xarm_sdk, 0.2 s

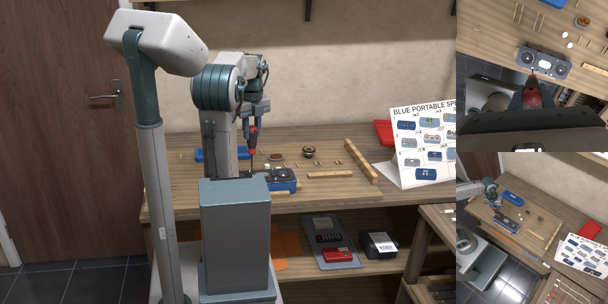R 356 -113 264, -2 0 -100, 39 -92 -1, 31. Base. Camera -734 58 820, 87 -7 -49, -10 -99 -2
arm.set_servo_cartesian([356.3, -113.2, 264.4, -179.5, 0.9, 23.2])
arm.set_gripper_position(239)
base.move(0.0, 0.0, 0.0)

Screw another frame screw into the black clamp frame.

arm.set_servo_cartesian([356.3, -113.0, 265.4, -179.5, 0.9, 51.7])
arm.set_gripper_position(0)
